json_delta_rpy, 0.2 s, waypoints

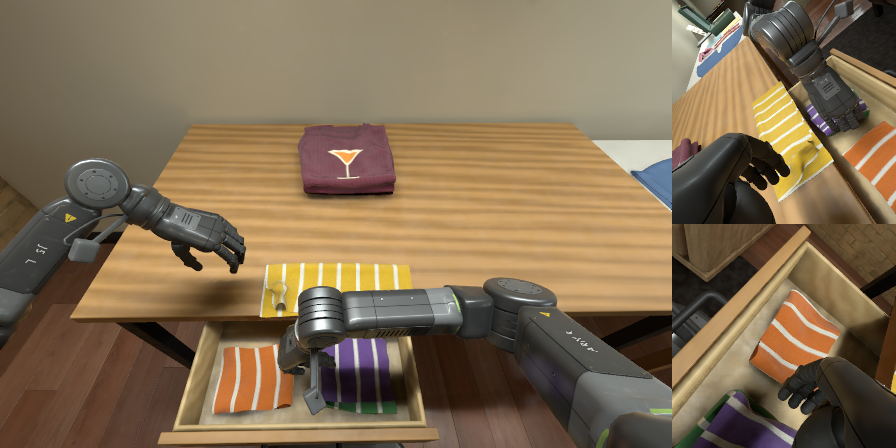R 258 45 760, 1 -39 -92, 0 92 -39, 54, tips 15 12 125, 21 81 125, 4 81 126, -12 81 122, -28 83 109. L 395 234 923, 0 0 -100, 0 100 0, 53, tips 15 -12 124, 21 -81 125, 4 -81 125, -12 -82 122, -28 -83 109. Base. Head 0 46. Camera 111 4 1375, 65 0 -76, 0 -100 0

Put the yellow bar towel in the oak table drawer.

{"right": {"position": {"x": -0.7, "y": -0.1, "z": 35.8}, "rotation": {"roll": -0.1, "pitch": 0.0, "yaw": 0.0}, "thumb": {"thumb_x": 0.4, "thumb_y": -0.3, "thumb_z": -0.5}, "index": {"index_x": 0.3, "index_y": 0.3, "index_z": -0.2}, "middle": {"middle_x": -0.6, "middle_y": 0.5, "middle_z": -0.6}, "ring": {"ring_x": 0.3, "ring_y": 0.0, "ring_z": -0.2}, "little": {"little_x": -0.2, "little_y": -0.5, "little_z": 0.1}}, "left": {"position": {"x": 0.0, "y": -0.1, "z": 0.0}, "thumb": {"thumb_x": 0.0, "thumb_y": -0.1, "thumb_z": 0.0}, "index": {"index_x": -0.4, "index_y": -0.2, "index_z": 0.3}, "middle": {"middle_x": 0.0, "middle_y": 0.1, "middle_z": 0.0}, "ring": {"ring_x": -0.3, "ring_y": 0.2, "ring_z": 0.2}, "little": {"little_x": 0.1, "little_y": -0.1, "little_z": 0.0}}, "base": {"forward": 0.2, "left": 0.1, "turn_left": 0.0}}
